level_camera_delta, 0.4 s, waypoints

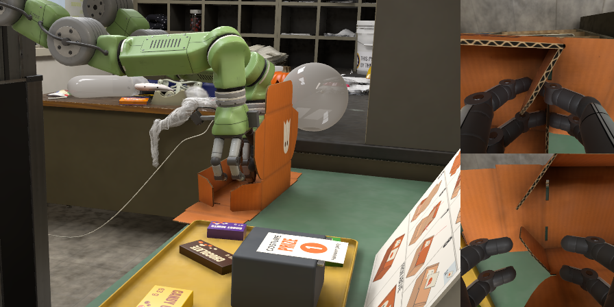R 25 295 1122, 12 99 4, 37 -9 93, 48, tips 18 -32 131, 18 32 130, -18 32 131, -18 -32 131. L 80 351 1331, 7 99 -14, 38 10 92, 0, tips 18 1 143, 18 -13 146, -18 5 135, -18 20 131. Base. Camera 369, 1 22 98, 100 -3 0

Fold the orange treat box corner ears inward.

R502502498499500499501t500500500i500500500r500499500 L500506499500499499500t501485490i500514496m500511492r500494499 B500500500
